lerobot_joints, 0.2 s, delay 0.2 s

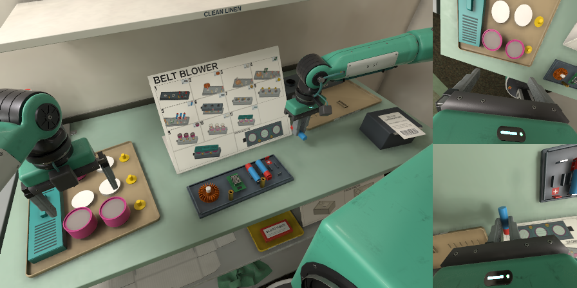R joints 98 53 -103 121 -89 82 -106, 486 -231 63, -1 -1 -100, 12 99 -1, 16. L joints 111 72 -98 114 101 -98 43, 492 389 188, 0 0 -100, 0 -100 0, 110. Torso joints 555. Base. Camera 96 294 610, 62 -35 -70, -52 -85 -4
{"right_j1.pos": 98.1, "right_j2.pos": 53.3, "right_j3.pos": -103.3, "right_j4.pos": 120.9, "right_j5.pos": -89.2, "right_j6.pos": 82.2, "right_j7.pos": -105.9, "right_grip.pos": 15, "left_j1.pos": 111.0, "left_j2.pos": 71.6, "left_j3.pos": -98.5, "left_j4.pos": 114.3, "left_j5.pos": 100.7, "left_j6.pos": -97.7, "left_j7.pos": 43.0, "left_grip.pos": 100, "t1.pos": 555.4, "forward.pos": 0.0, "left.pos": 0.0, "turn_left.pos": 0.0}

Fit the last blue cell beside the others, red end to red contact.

{"right_j1.pos": 97.2, "right_j2.pos": 39.0, "right_j3.pos": -102.7, "right_j4.pos": 123.1, "right_j5.pos": -89.5, "right_j6.pos": 80.5, "right_j7.pos": -89.2, "right_grip.pos": 0, "left_j1.pos": 110.9, "left_j2.pos": 71.6, "left_j3.pos": -98.5, "left_j4.pos": 114.4, "left_j5.pos": 100.6, "left_j6.pos": -97.6, "left_j7.pos": 43.0, "left_grip.pos": 100, "t1.pos": 556.1, "forward.pos": 0.1, "left.pos": 0.0, "turn_left.pos": 0.0}
